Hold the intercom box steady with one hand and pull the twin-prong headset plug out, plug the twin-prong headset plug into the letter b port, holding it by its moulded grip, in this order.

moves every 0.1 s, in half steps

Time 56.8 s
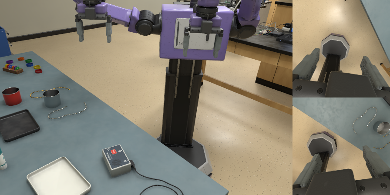C530 R452568466500600500400500505094e430547540 L547572444500600500400500505094e606510503

hold
R500504500 L500504500
R500514500e500516500 L500516500e500516500
R500532500e500532500 L500532500e500532500
R500548500e500548500 L500550500e500546500
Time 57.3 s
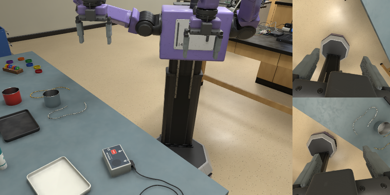C530 R452570467500600500400500505094e430549540 L547574444500600500400500505094e606512503

R500562500e498558502 L500562500e500552500
R500562500e498558502 L500562500e500554500
R502560500e500558500 L502558500e500554500
R502554500e500554500 L502552500e500554500
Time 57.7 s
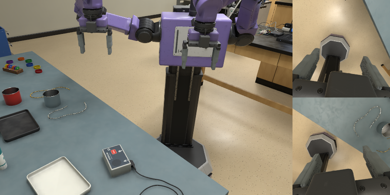C530 R452579466500600500400500505094e430559540 L547583444500600500400500505094e606520503

R502554500e500554500 L502554500e500554500
R500552500e500554500 L500554500e500554500
R500550500e500552500 L500552500e500554500
R500552500e500554500 L500552500e500554500
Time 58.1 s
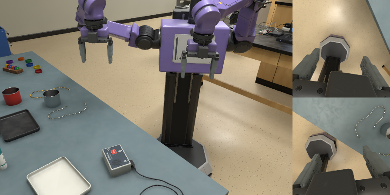C530 R452589466500600500400500505094e430568540 L547593444500600500400500505094e606530503

R500548500e500550500 L500548500e500554500
R500538500e502544498 L500538500e500550502
Le500534502
hold
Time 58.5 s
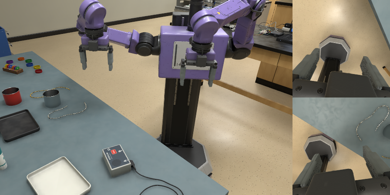C530 R452596466500600500400500505094e430575540 L547600444500600500400500505094e606538503

hold
hold
hold
hold
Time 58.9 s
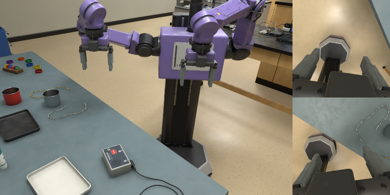C530 R452596466500600500400500505094e430576540 L547600444500600500400500505094e606538503

R508506479496496499487 L490506488496506501460
R514508456490492498500 L478510476489512502460
R523514425484488497500 L461516459481520505460
R529518404480484497500 L449520444476526508500
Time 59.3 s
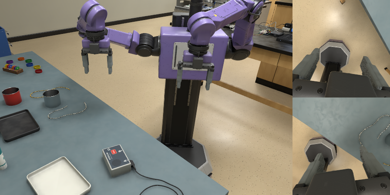C530 R454598459501600495400501500081e431575537 L543602440498600494401499512094e604540502

R534524386477482494500 L440524435472530509500
R538526379473480493500 L437528430470534509500
R540530375471480493500 L435532430468534509460
R541532373471478493500 L433536431466534510475
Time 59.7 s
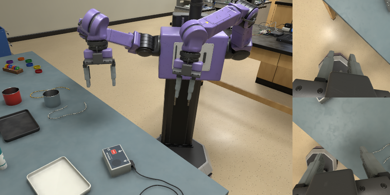C530 R460602439505598481401503488081e434573527 L532607428491597479405498531029e599545498

R539536373471478493500 L433540431466534510500
R538540375469478492500 L434542434466536510500
R540544379469478492500 L438548436466536510500
R539550381468478494500 L442552439466536510500
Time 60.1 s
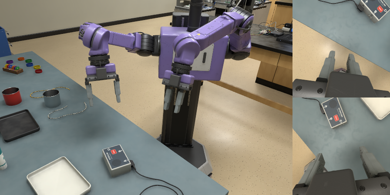C530 R466608420512594469403504476081e439574517 L523613419481592466412500548029e594551494

R537556385470478495500 L445558444466536510500
R535564390470480495500 L448562448468534511500
R531568402473480493500 L455564458470532511500
R527570417475482494500 L462564465472530509500
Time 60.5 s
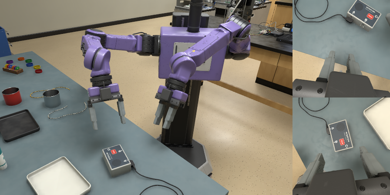C530 R472620400520587456407502463081e443579507 L513625409467582454424506565029e592558490

R519564436477486494500 L472556475476526508500
R514552456480488497500 L480544484481520505500
R508534475 L490528490487512504500
Le505508493
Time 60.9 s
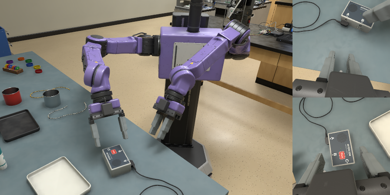C530 R474628393525582449410500457081e445584503 L510632406459576450432511572029e591563488

hold
hold
hold
hold
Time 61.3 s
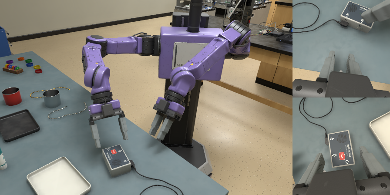C530 R474628393525582448410500457081e445585503 L510632406459576450432511573029e592563487

R508522491
R515544486
R515552486
R508546491
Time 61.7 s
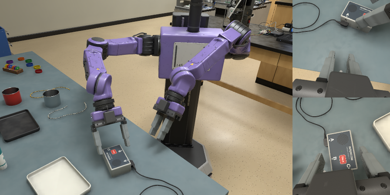C530 R476634391525582449410500457081e446587501 L510632406459576450432511572029e592563487

R503532496
R500522500
hold
hold
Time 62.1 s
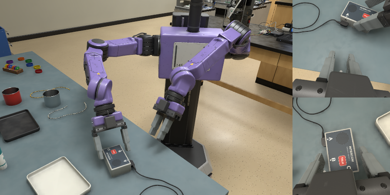C530 R476638390525582448410500457081e446588501 L510632406459576450432511572029e592563487

hold
hold
R500500502500500500460
R500500500500500500460
R500500500500500500460
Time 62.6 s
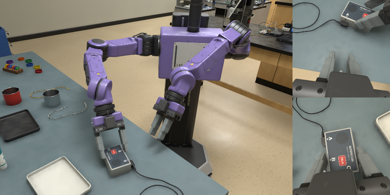C530 R476638391525582448410500457064e446588501 L510632406459576450432511572029e592563487

R502500500500500500490
R502500500500500500490
R502500500500500500490
hold
R505500505500496500500
R512500512500492500500
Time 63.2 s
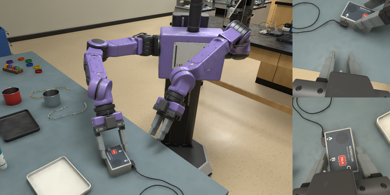C530 R477638391525582449410500456064e446588501 L510632406459576450432511572029e592563487

R519500520500484500500
R526500527500480500500
R529500530500478500500
R531500532500478500500
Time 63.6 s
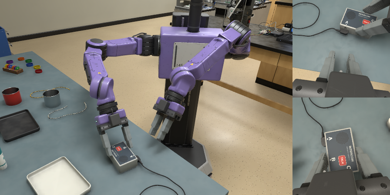C530 R481638395531582452416500446064e444589503 L510632406459576450432511572029e592563487

R526500525500480500500
R521500520500484500500
hold
hold
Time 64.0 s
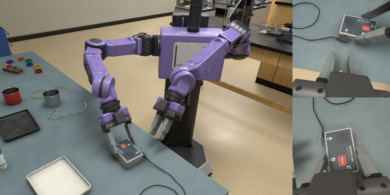C530 R484638398535582454421500439064e443589504 L510632406459576450432511572029e592563487

R502500502
hold
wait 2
Le512506490
L500500502e526516480
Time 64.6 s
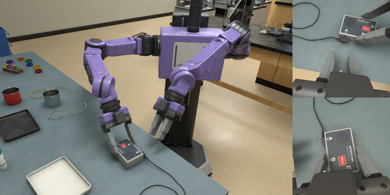C530 R484638398535582455421500439064e443589504 L510632406459576450432511572029e592564487

Le536526470
Le538534468
Le540540466
Le538548466
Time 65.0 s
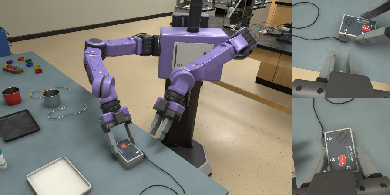C530 R484638398535582455421500439064e443589504 L509632407459576450432511573029e598569481

Le536552468
L499500496e529558473
L485508481498500502500e499564482
L471518467497500504500e471568493
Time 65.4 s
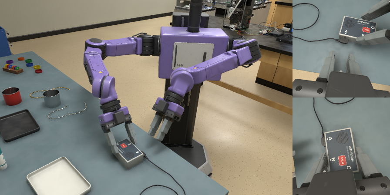C530 R484638398535582455421500439064e443589504 L508633405458576449432511573029e603578477

L462536461497500506500e449570501
L463544465
R500502500 L470540474497500504500
R500504500 L477528482
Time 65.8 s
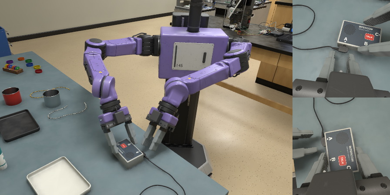C530 R484638398535582455421500439064e443589504 L503639399457574449432510572029e594589478

R500506500 L482522487
L484520489
L486518489
L487516492
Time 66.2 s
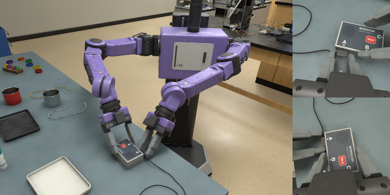C530 R484638398535582455421500439064e443589504 L500642398457574448432510572029e588594480

hold
hold
hold
hold
L500502500500500500471
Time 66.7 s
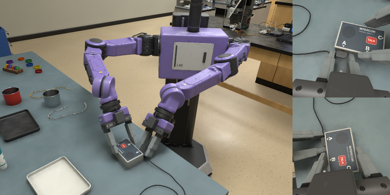C530 R484638398535582454420500439064e443589504 L500643397457574448432511572029e586595481

hold
L498502500
hold
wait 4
L500502500
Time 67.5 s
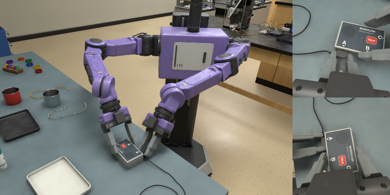C530 R484638398535582454420500439064e443589504 L500643397457574448432511572023e586595481

L502500502
R500506498 L504500503500502500500
R498506498
R498506498500500500500 L504500503
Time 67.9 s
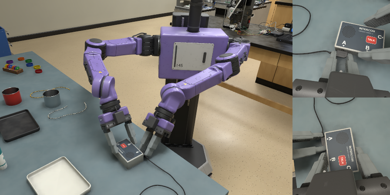C530 R484638398535582455421500439064e443589504 L500643398456573448432511573023e587594480

R497506495 L506500503
L506500503
R495506495 L508500503
L507500505
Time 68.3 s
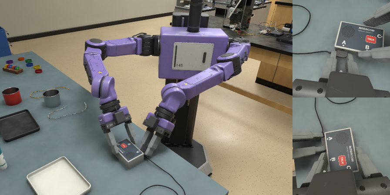C530 R484638399536582455422500437064e443589504 L500643398456573448432511573023e589594480

L509500506500502498500
L509500506
L511502506
L510502502
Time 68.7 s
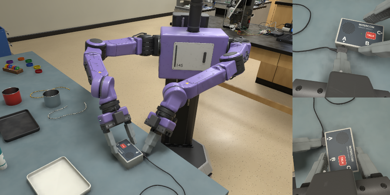C530 R484638398535582455421500438064e443589504 L501643399456573449433511573000e591592479

L506502501
hold
R498506498
hold
R500502500500500500500
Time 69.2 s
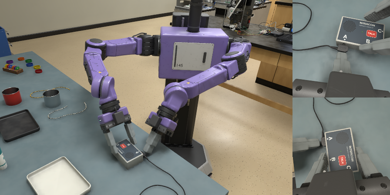C530 R484638398535582455421500439064e443589504 L502643399456574449433511574000e592592478

hold
hold
hold
hold
R498502500500500500510 L508488503500500500515
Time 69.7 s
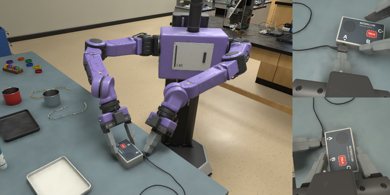C530 R484638398535582455421500439064e443589504 L502643399456574449433511574000e592592478

R500502498500500500509 L513478506503494505500
R503500494 L513478506519468522500
R510496490 L508488503537438543500
R515496482 L502496502552414562500
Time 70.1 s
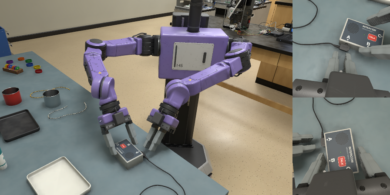C530 R484638397535582455421500439073e444589503 L504640400456574449422497563015e595588477

R518498479 L500500500559402569500e498494502
R518500479 L500500500562396572500
R515500482 L502500500562396572500
L502498500561398572500
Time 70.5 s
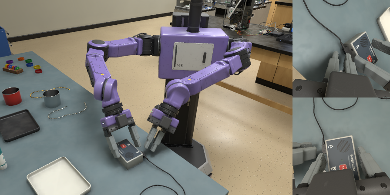C530 R487638394535582455421500439073e447589500 L504640400456574449413450502015e595586478

R505498495 L500498502555406567500e498490502
L500500500538434547500
L500500500520464526500
hold
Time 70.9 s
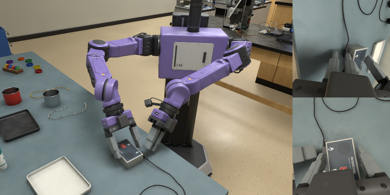C530 R488638393535582455421500439073e447589499 L504640400456574449441433455015e594585478

hold
hold
hold
R500500500500500500460 L500498500497510504500
R500500500500500500460 L500498500494518509500
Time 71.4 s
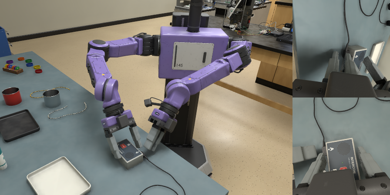C530 R488638393535582455421500439068e447589499 L504640400455573449442432455015e595585478

R500500500500500500460 L500498500491528519500
R500500500500500500490 L500496500490532525500
R500500500503500496490 L498494500487532530500
R498498498505500493490 L498494498486528532500
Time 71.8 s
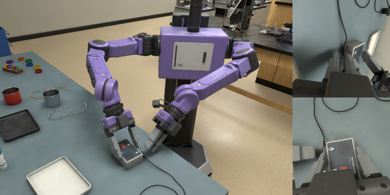C530 R487638393536582455421500439064e447589499 L503639400438564454445423468015e604588474

R496496497510500488500 L496494497486520534500
R497496495513500484500 L497494495486512534500
R495496495516500480500 L495492495486502534500
R495496495516500480500 L488494500486496532500
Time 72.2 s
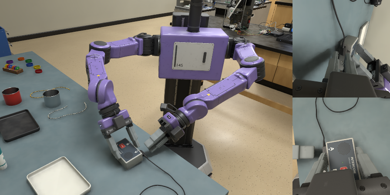C530 R487637393543581460422511439064e450590497 L503638399424546455458411479015e611595472

R494498497513500484500 L483498507489494529500
R496500497510500490500 L489498502490490523500
R496500497508500491500 L499494492491486519500
R496502497505500493500 L507490483491482517500
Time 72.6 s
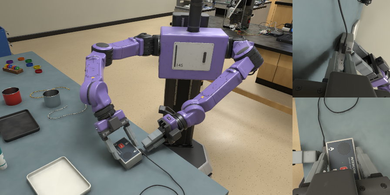C530 R486637392549580465423521440064e452591495 L500638400420532449473405483015e603584475

R498502498505502495500 L504492487491480515500
L501496492492484511500
hold
L500500498498496502500
